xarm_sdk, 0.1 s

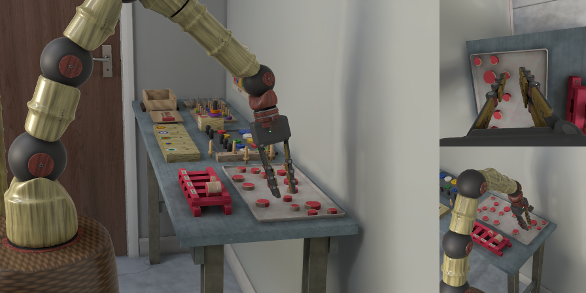R 614 -134 69, 14 -24 -96, -93 30 -21, 30. Base. Camera -275 -1408 600, 47 84 -27, 88 -48 1
arm.set_servo_cartesian([614.2, -133.6, 69.1, -167.4, -10.3, -110.2])
arm.set_gripper_position(196)
base.move(0.0, 0.0, 0.0)

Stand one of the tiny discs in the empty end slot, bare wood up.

arm.set_servo_cartesian([630.8, -148.6, 57.6, -176.0, -2.6, -124.1])
